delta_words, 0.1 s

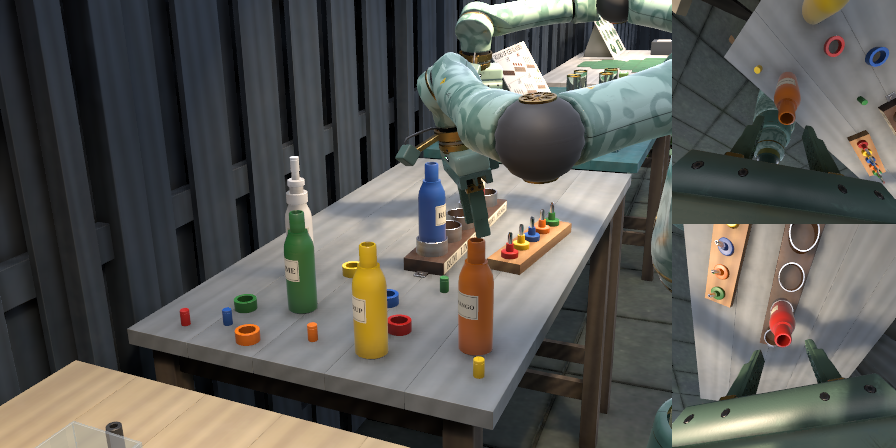R 286 347 1680, 0 99 13, -100 0 -2, 58. L 191 378 1088, 19 98 3, -9 -1 100, 54. Base. Camera 593, -2 32 95, 100 5 0

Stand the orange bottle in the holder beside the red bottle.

R right 0 L down 4 cw 1
